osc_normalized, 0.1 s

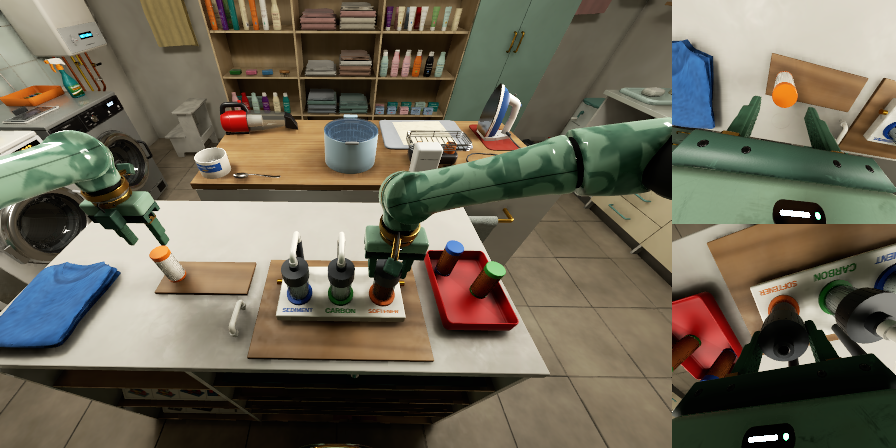R 436 -108 133, 1 0 -100, 3 100 0, 57. L 499 433 163, 0 0 -100, -1 -100 0, 62. Base. Head 0 45. Camera 125 1 590, 71 0 -71, 1 -100 0

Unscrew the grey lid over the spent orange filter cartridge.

[0.001, -0.003, 0.002, -0.007, 0.000, 0.339, 0.14, 0.000, 0.000, 0.000, 0.000, 0.000, 0.000, -0.13, 0.000, 0.000, 0.000, 0.000, 0.000]
